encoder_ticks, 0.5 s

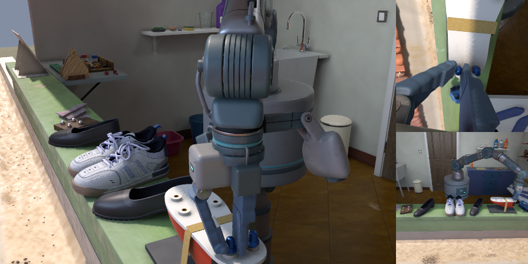R joints -29 60 58 0 62 -24, 661 347 143, -2 -1 -100, -79 61 1, 13. Torso joints 327. Base. Camera 1060 598 470, -74 -59 -33, -62 79 -1
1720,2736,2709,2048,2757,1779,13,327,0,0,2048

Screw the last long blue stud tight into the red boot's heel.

1720,2750,2682,2046,2766,2542,9,327,0,0,2048
